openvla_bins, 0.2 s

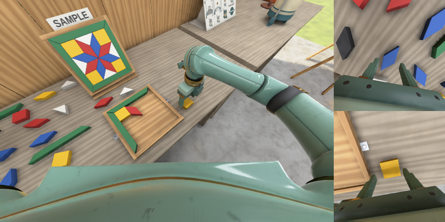R 96 -56 525, -1 48 87, 74 -58 33, 72. L -662 164 405, 0 48 88, 90 38 -21, 56. Base. Camera 485, 0 -48 -88

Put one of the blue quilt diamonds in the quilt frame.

128 128 128 128 128 128 168 128 128 128 128 128 128 130 128 128 128
